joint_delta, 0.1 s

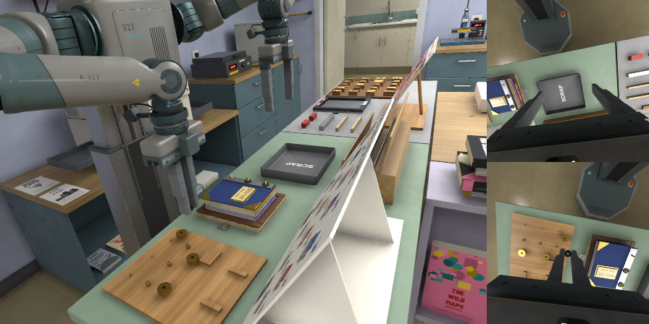R joints 87 57 -102 128 80 -80 68, 466 -279 91, 0 0 -100, -8 100 0, 17. L joints 115 37 -119 130 -82 68 -94, 459 166 191, 0 1 -100, 0 100 1, 121. Torso joints 781. Camera 891 -651 431, -53 73 -42, 83 54 -11

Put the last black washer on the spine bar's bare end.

R499402514517504482616483 L502501501500502501499500 T498
